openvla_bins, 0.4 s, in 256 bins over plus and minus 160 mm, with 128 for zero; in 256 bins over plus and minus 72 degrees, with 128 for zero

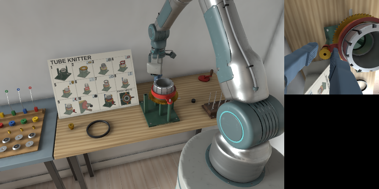R 79 -79 1065, 2 80 60, -21 59 -78, 33. Base. Camera 727, -3 -80 -60

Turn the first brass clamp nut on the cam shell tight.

137 126 130 126 57 77 95 128 128 128
